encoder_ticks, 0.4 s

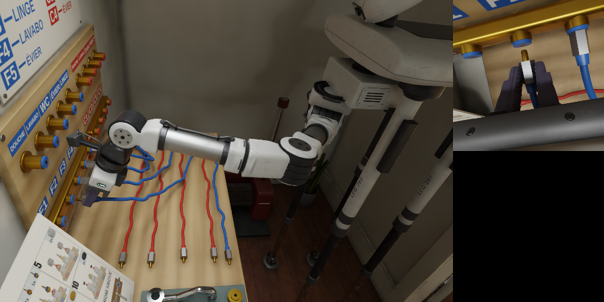R joints -57 98 86 69 -90 -70 -12, 923 234 167, 46 -1 -89, -2 -100 -1, 18. Torso joints 643. Camera 737 754 709, -19 -78 -60, -98 15 12
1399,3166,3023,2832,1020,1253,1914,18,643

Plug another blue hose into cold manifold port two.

1440,3159,3022,2769,1025,1251,1938,0,643
